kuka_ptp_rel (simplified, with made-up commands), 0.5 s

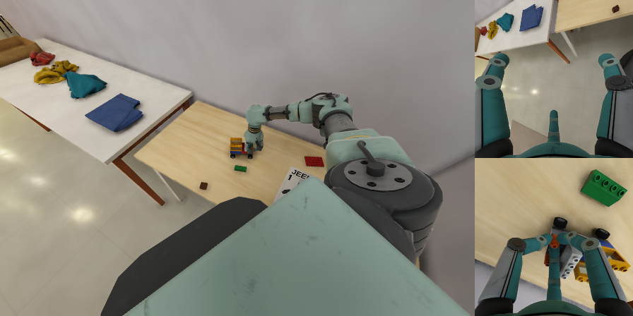R joints 59 54 -89 77 95 -74 10, 484 -420 68, 2 -3 -100, 79 62 -1, 9, tips 0 -12 145, 12 7 145, -10 7 145. L joints -30 68 74 122 -109 106 -142, 345 465 495, 66 -35 -66, -56 -82 -12, 142, tips 0 82 147, 71 -41 147, -71 -41 147. Torso joints 471. Base. Head -35 55. Camera 82 -39 757, 47 -33 -82, -57 -82 0

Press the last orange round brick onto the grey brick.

R: PTP_REL {A1 0.24, A2 0.15, A3 0.02, A4 0.26, A5 0.19, A6 -0.34, A7 0.16}
R: GRIP(0.0)
R: SET_thumb({thumb_x 0.0, thumb_y 1.1, thumb_z -0.1})
R: SET_index({index_x -1.2, index_y -1.1, index_z -0.3})
L: PTP_REL {A1 0.02, A2 0.05, A3 -0.06, A4 -0.02, A5 0.00, A6 -0.05, A7 0.04}
